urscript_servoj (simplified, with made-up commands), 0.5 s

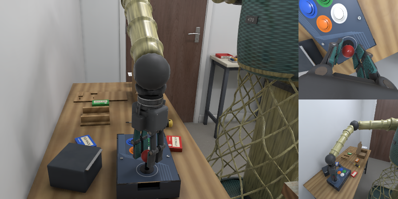R joints 92 -2 61 80 -83 -62 54, 698 246 113, 1 0 -100, -45 89 -1, 40. Torso joints 814. Base. Camera 894 747 495, -33 -86 -38, -94 35 3
servoj([1.6118, -0.0426, 1.0676, 1.4028, -1.4429, -1.0821, 0.9358])
rq_move(164)
set_torso([0.814])
set_base([0.000, 0.000, 0.0000])

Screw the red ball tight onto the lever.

servoj([1.6190, -0.0482, 1.0568, 1.3965, -1.4209, -1.0765, -0.1261])
set_base([0.000, 0.000, -0.0002])
